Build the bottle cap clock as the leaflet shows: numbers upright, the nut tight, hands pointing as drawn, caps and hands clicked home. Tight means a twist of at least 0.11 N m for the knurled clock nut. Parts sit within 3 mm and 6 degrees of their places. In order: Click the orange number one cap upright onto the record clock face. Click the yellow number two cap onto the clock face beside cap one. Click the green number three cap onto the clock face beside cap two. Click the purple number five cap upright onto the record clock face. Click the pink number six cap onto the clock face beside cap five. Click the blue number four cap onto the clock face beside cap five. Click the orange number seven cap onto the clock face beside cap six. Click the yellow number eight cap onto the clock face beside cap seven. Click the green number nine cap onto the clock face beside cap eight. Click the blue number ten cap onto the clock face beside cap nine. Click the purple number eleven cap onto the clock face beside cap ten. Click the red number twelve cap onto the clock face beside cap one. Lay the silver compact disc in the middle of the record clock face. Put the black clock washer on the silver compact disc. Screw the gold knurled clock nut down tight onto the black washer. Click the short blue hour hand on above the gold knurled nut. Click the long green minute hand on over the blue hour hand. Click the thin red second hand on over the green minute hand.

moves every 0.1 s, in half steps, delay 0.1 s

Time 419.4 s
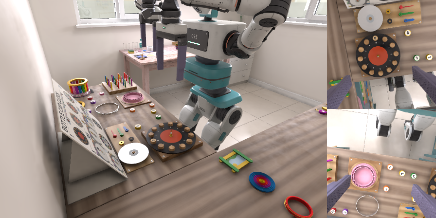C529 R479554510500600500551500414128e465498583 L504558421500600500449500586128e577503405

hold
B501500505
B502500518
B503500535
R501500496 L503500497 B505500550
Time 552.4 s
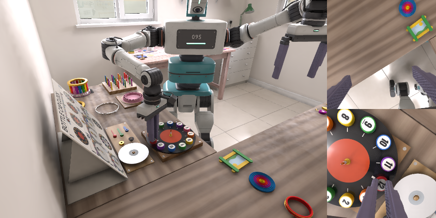C529 R489624406500600500443500418016e441545463 L617558416500600500401500489128e648506483

R500528500
R500534500
R499538502
hold
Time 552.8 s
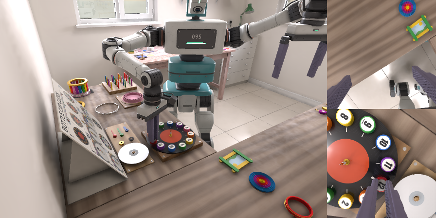C529 R489625406500600499443499418016e442545463 L618558416500600500401500489128e648506483

hold
R499522502
R500506500501498498506
R498490499501494498500
R491474495500484500540
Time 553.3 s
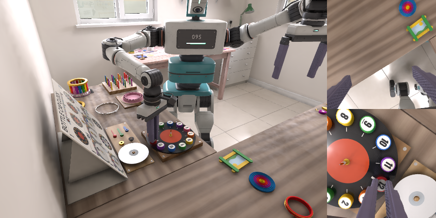C529 R489625406500600500443500418016e441545463 L618559416500600500401500489128e648506483

R465470474500454500540
R435480451500424500540
R421502444500410500540
R424518447500410500540
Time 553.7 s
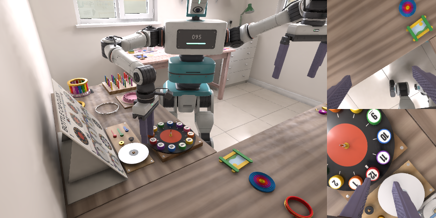C529 R479620399500600500481500402056e441544463 L617558416500600500401500489128e648506483

R450528463498430499540
R479528483497456501540
R493520495499480502526
hold
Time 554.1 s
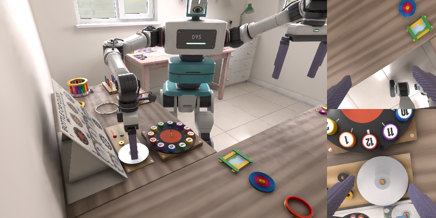C529 R470626393500600500526500403128e444547462 L617558416500600500401500489128e648506483

hold
hold
R503510499498498499500
R503518497498496499500
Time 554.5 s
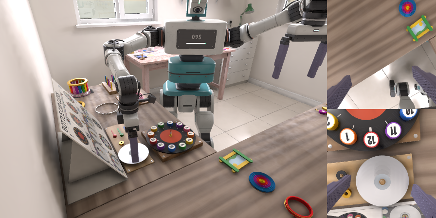C529 R470626393500600500527500404128e444548462 L617558416500600500401500489128e648506483

R503524499
R500522500
R500514500
hold
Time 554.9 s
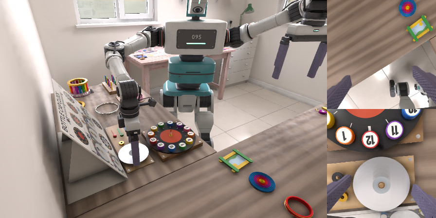C529 R470630393501600500528499404128e444549462 L617558416500600500401500489128e648506483

hold
R500500500499500502487
hold
hold
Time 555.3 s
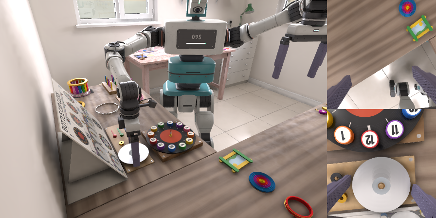C529 R470631392500600499528499404128e444550462 L617558416500600500401500489128e648506483

hold
hold
R500500500501500498495
hold
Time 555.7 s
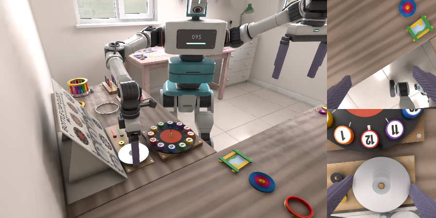C529 R470631392500600499528499404118e444550462 L617558416500600500401500489128e648506483

hold
hold
hold
R500482500
R502458501
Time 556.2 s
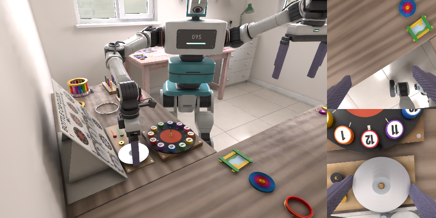C529 R470631393500600500528499404118e444549462 L617558416500600500401500489128e648506483

R512428509
R531412520e486450503
R561430541
R592464561502500501500
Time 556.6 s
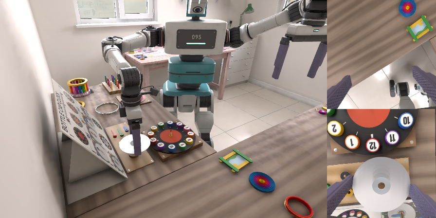C529 R473617394500600499528499404118e442542463 L617558416500600500401500489128e648506483

R603488572
R608498571
R604506570503502499500
R594514562
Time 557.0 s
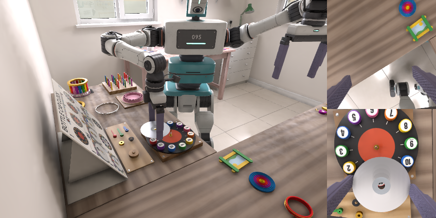C529 R497612411499600499528499404118e444539462 L617558416500600500401500489128e648506483

R560526540
R524534516
R503524503
hold
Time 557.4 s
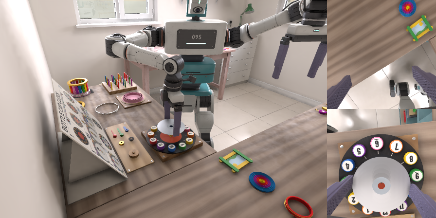C529 R508618418500600500527500404118e447542460 L617558416500600500401500489128e648506483

R500502500
hold
hold
hold
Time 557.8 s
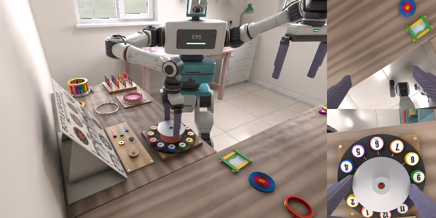C529 R508618418500600500527500404118e447542461 L617558416500600500401500489128e648506483

R500510500
R500522500
R498532499
R498534499498500499500
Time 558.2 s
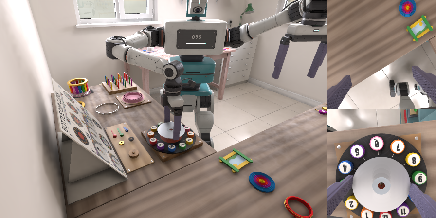C529 R508622418500600500527500404118e447544460 L617558416500600500401500489128e648506483

R500532500
R500526500
R501516498
R500506500
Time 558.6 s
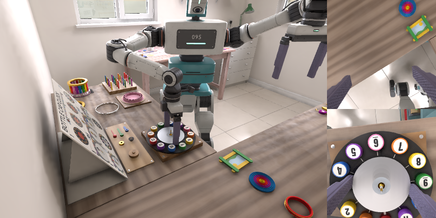C529 R508628418500600500527499404118e447547461 L617558416500600500401500489128e648506483

hold
hold
R500500500500500500510
R500500500500500500506
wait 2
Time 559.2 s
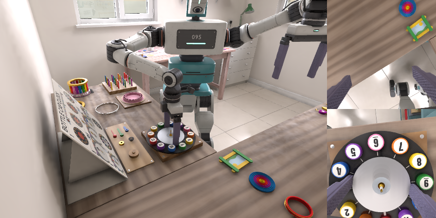C529 R508628418500600500527500404127e447547460 L617558416500600500401500489128e648506483

hold
hold
R498498499
R500480500
R498458499500500500491
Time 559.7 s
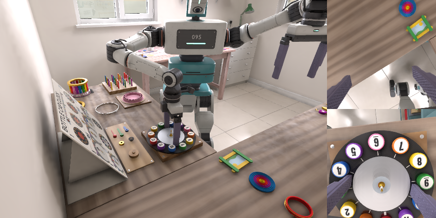C529 R508628418500600500527500404124e447546461 L617558416500600500401500489128e648506483

R485430499
R464416499500500500476
R422442496
R385480492502500501474e429484545
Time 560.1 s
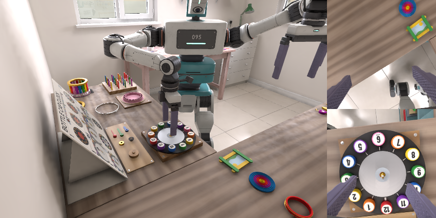C529 R504614418500600499527499404093e443540462 L618558416500600500401500489128e648506483

R368504492
R370514493500500500475
R385540492
R406560494499498502490
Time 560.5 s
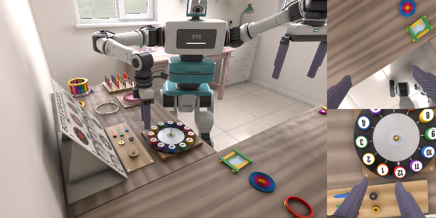C529 R477613416501600499527499404046e428539473 L617558416500600500401500489128e648506483

R441562497
R477548498
R494526500
R500508500
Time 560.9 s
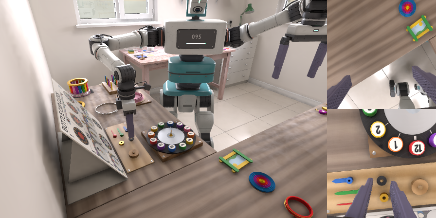C529 R464626415500600499528499404036e423545478 L617558416500600500401500489128e648506483

hold
hold
hold
R501510498502500501500
R503520499
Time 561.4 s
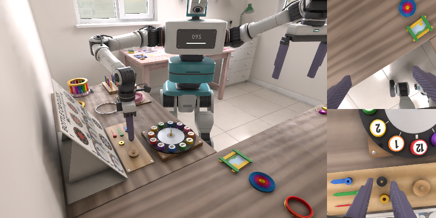C529 R464626415500600499528499404036e423545478 L617558416500600500401500489128e648506483

R502524501
R500522500
hold
R501504498
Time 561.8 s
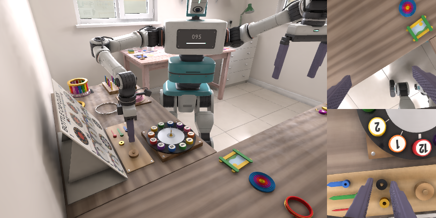C529 R464631415500600500528500404036e424547477 L617558416500600500401500489128e648506483

hold
R500500500500498500483
hold
hold
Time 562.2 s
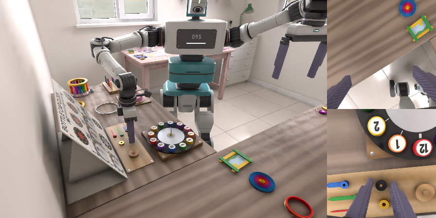C529 R464631415500600500529500404036e425547477 L617558416500600500401500489128e648506483

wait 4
R500500500500500500495
hold
hold
R500484500
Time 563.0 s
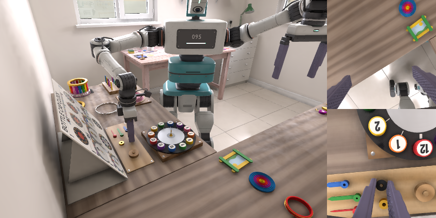C529 R464631415500600500529500404022e425547477 L617558416500600500401500489128e648506483

R504462500
R522434500
R544418502e510464485
R577432506502502501500e530466471
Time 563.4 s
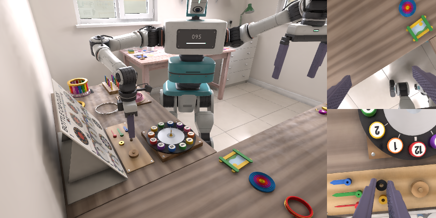C529 R467621415500600500529500404022e425542476 L617558416500600500401500489128e648506483

R604456508
R617478509
R621492508
R617506509
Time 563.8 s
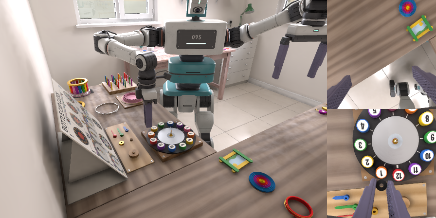C529 R490612417499600500528501404022e437539466 L617558416500600500401500489128e648506483

R602516507
R563526503
R523530500499500497500
R503522499
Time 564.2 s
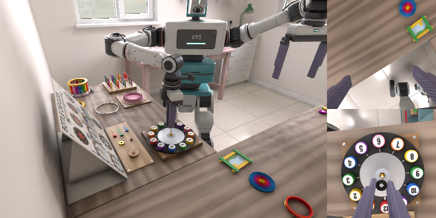C529 R507615418499600501528501404022e447541460 L618558416500600500401500489128e648506483

hold
R500502500
hold
hold
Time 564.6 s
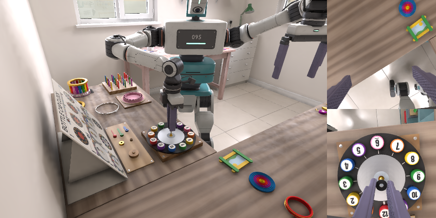C529 R508618418500600500528500404022e447542461 L617558416500600500401500489128e648506483

hold
R500502500
R500506500
R500514500
R500522500
R500528500
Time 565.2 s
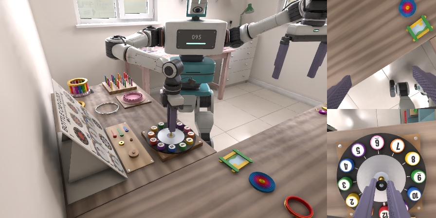C529 R508620418500600500528500404022e447543460 L617558416500600500401500489128e648506483

R500530500
R500530500
R500526500
R499516502
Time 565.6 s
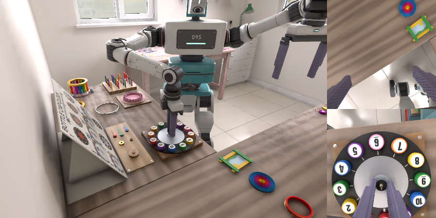C529 R508627418500600500528500404022e447547460 L617558416500600500401500489128e648506483

hold
hold
R500500500500500500510
hold
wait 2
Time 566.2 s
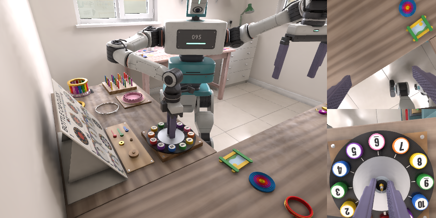C529 R508628418500600500528500404022e447547460 L617558416500600500401500489128e648506483

hold
hold
R500498500
R500482500
R498462499
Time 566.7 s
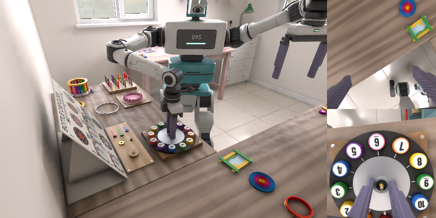C529 R508628418500600500528500404032e447547460 L617558416500600500401500489128e648506483

R486436497500498500500e488464504
R470420495500496500500e476454512
R432444489500490500500
R393480482502486501500
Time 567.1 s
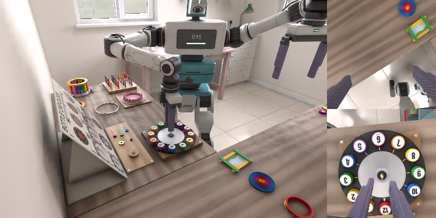C529 R505615417500600499530499405032e444540462 L618559416500600500401500489128e648506483

R375498480502484501500
R375502480500482500500
R377508480500482500500
R381520480500484500500
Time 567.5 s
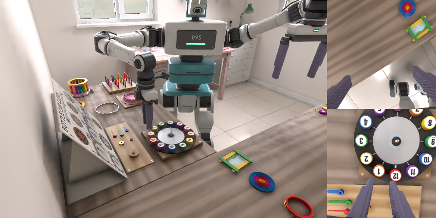C529 R476613413501600500542500409032e428540473 L617558416500600500401500489128e648506483

R395542483499484502500
R415560487499486502500
R449558493499490502500
R480544497499492502500e499510502
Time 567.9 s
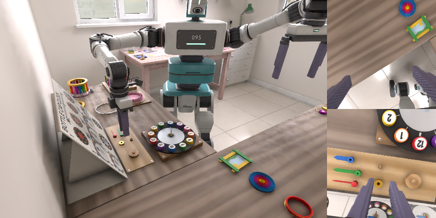C529 R455622409501600500552500415032e424545477 L617558416500600500401500489128e648506483

R496524499e503502497
hold
hold
hold
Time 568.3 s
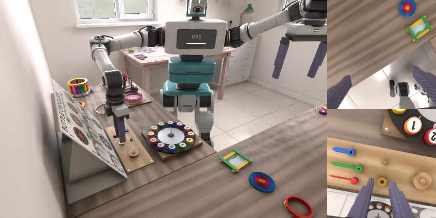C529 R454627409500600500554500416032e424545477 L617558416500600500401500489128e648506483

hold
hold
R501510498
R501522498500498500500
R502528501
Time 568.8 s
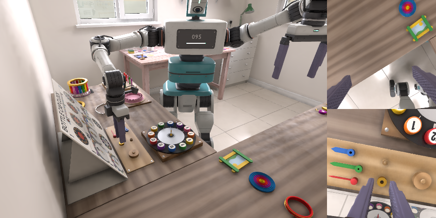C529 R454628409500600500554500416032e424545477 L617558416500600500401500489128e648506483

R500524500
R500514500
hold
hold
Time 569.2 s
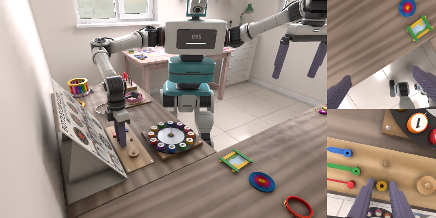C529 R454633409500600500555500417032e425547476 L617558416500600500401500489128e648506483

R500500500500500500479
hold
hold
hold
hold
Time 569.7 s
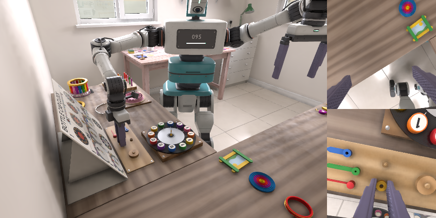C529 R454633409500600500555500417020e425547476 L617558416500600500401500489128e648506483

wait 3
R500484500500496500500
R503464499500486500500
R516436502500464500500
R536420507500440500500
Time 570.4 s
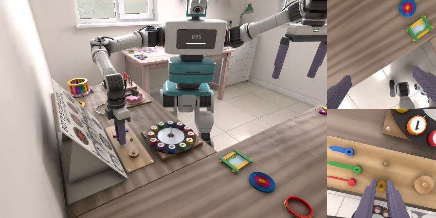C529 R455629409500600500559500419020e425546476 L617558416500600500401500489128e648506483

R566424513502424501500
R595442515502416501500
R613466518502414501500
R619484520501416498500e544486463
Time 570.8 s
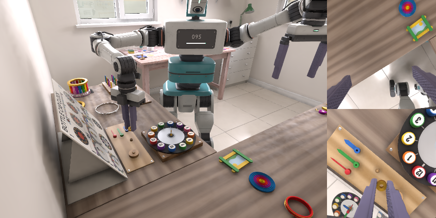C529 R471612412500600500595500469020e429540472 L617558416500600500401500489128e648506483

R621494521501416498500
R621500521500416500500
R613508518500420500500
R595516515501430498500
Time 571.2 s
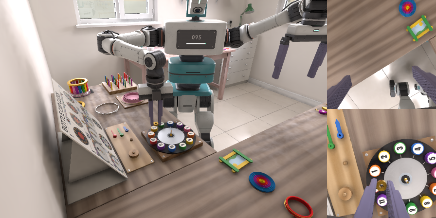C529 R495611416500600500597500524020e438539465 L617558416500600500401500489128e648506483

R557524509501456498500
R520530503500482500500
R502522501498494499500
hold
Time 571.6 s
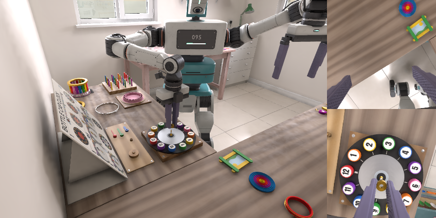C529 R508616418499600500582500557020e447541460 L617558416500600500401500489128e648506483

R498502499501500498500
hold
R500500500
hold
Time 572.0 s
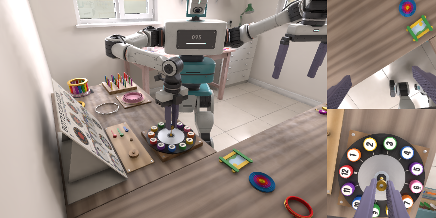C529 R508617418500600500582500557020e446542461 L617558416500600500401500489128e648506483

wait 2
R500502500
R499506502499500502500
R499512502
R500520500
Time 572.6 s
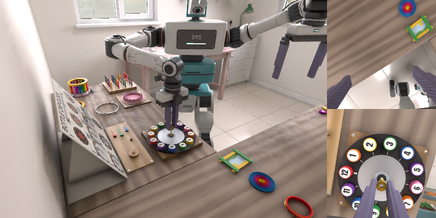C529 R508619418500600500582501557020e447542461 L617558416500600500401500489128e648506483

R500526500
R500526500
R498524499
R500522500
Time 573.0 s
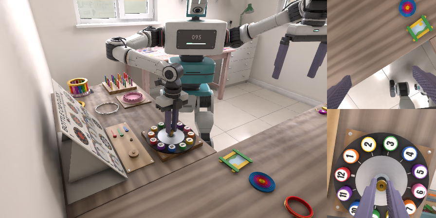C529 R508624418500600500582500557020e447545460 L617558416500600500401500489128e648506483

R500514500
hold
hold
R500502500500548500500
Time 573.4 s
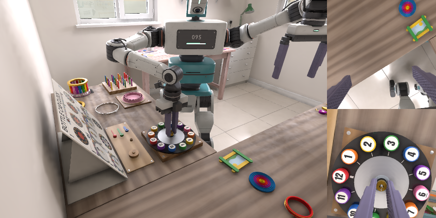C529 R508626418500600500582500557020e447546461 L617558416500600500401500489128e648506483

R500502500500594500500
R500502500500612500500
R498502499500612500500
R498502499500612500500e500498500
